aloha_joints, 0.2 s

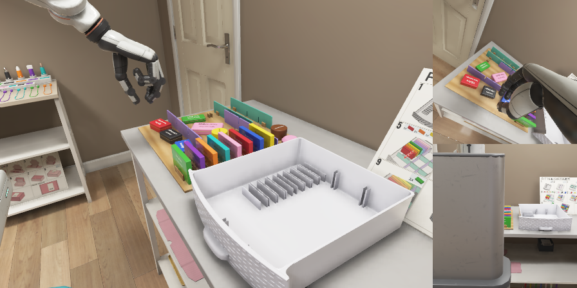R joints -15 -5 120 -28 35 21, 576 125 179, 0 0 -100, 100 -1 0, 16, tips 22 48 177, 33 85 178, 9 85 178, -14 57 94, -31 55 84. Torso joints 434. Base. Camera 406 -670 406, 40 80 -45, 88 -48 -5
[-0.268, -0.080, 2.095, -0.490, 0.607, 0.363, 0.12, 0.022, 0.048, 0.177, 0.033, 0.085, 0.178, 0.009, 0.085, 0.178, -0.014, 0.057, 0.094, -0.031, 0.055, 0.084, 0.434, 0.000, 0.000, 0.000]

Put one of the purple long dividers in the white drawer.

[-0.268, -0.077, 2.091, -0.490, 0.614, 0.358, 0.12, 0.022, 0.048, 0.177, 0.033, 0.085, 0.178, 0.010, 0.085, 0.178, -0.013, 0.057, 0.094, -0.030, 0.055, 0.084, 0.434, 0.043, 0.022, -0.001]
